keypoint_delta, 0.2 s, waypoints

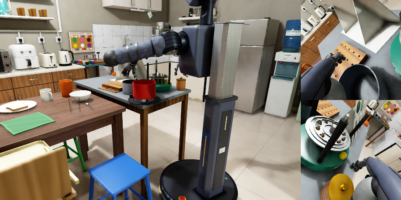R 253 320 1608, 0 100 0, -72 0 69, 95, tips 15 -8 124, 24 102 126, 7 101 125, -10 40 66, -22 39 60. L -144 334 1514, 0 100 0, 51 0 -86, 96, tips 15 36 107, 21 -129 107, 4 -130 109, -13 -128 106, -31 -124 85. Base. Camera 1248, 0 32 95, 100 0 0

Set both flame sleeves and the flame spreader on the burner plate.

R500515500497500503503500497t500500500i500500500m500500500r500500499l500500500 L500515500499500500501500500t500500500i500500500m500500500r500498498l500499499 B500500500
